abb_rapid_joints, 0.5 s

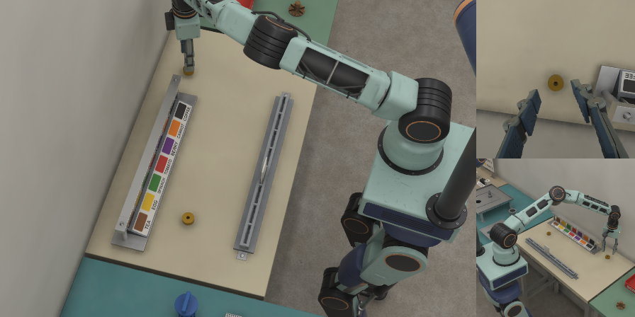R joints -8 70 -51 63 52 68 -70, 647 -173 921, 0 0 -100, -50 87 0, 53. Torso joints 435. Base. Camera 122 1053 2585, 15 -50 -85, -94 -33 3
MoveAbsJ [-8.0,70.0,-50.8,63.1,51.5,67.9,-69.9], vmax, fine, tool0;
g_MoveTo 52.8;
Set_torso [435.4];
Set_base [0.0,0.0,0.0];

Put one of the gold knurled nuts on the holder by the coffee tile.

MoveAbsJ [-7.0,73.3,-48.4,62.7,52.4,64.2,-70.1], vmax, fine, tool0;
g_MoveTo 45.8;
Set_base [0.1,-0.1,0.0];
